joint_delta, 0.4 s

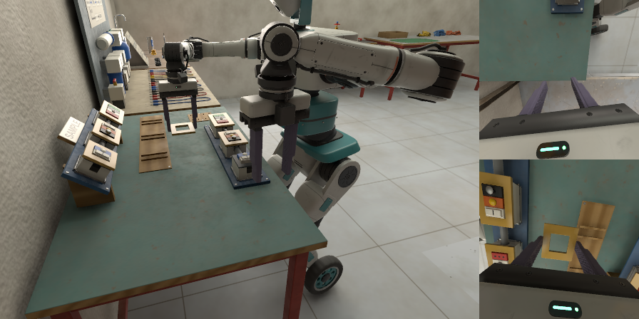R joints 88 29 -82 94 -91 97 -15, 477 -114 103, 0 0 -100, 99 -17 0, 83. L joints 116 72 -102 97 -80 102 -66, 428 421 187, 0 0 -100, -100 3 0, 62. Torso joints 267. Base. Camera 720 860 508, -38 -78 -49, -90 44 -1

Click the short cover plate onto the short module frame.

R516355491512516496656490 L500501500501500499500500 B500500500
